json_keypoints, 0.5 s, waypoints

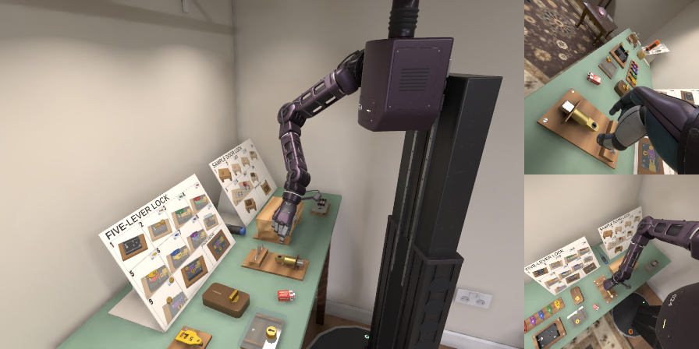R 334 -24 102, 11 -6 -99, 46 89 0, 23, tips 12 15 104, 12 64 105, 5 36 63, -8 34 56, -18 33 50. Base. Camera 433 805 652, -3 -93 -37, -100 4 -2
{"arm": {"points": [321.3, -17.1, 221.1, 324.6, -43.0, 102.0, 344.3, -5.0, 102.0], "thumb": [12.3, 14.6, 104.4], "index": [12.4, 63.9, 105.0], "middle": [4.8, 36.1, 62.7], "ring": [-8.4, 34.1, 55.7], "little": [-18.1, 32.7, 50.0]}, "base": [0.0, 0.0, 0.000]}

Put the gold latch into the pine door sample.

{"arm": {"points": [296.9, 7.5, 177.0, 304.2, -18.7, 58.2, 320.4, 20.8, 58.2], "thumb": [12.2, 14.7, 104.3], "index": [12.2, 64.0, 105.0], "middle": [4.8, 36.2, 62.8], "ring": [-8.4, 34.1, 55.9], "little": [-17.9, 32.7, 50.3]}, "base": [-0.2, 0.1, 0.000]}
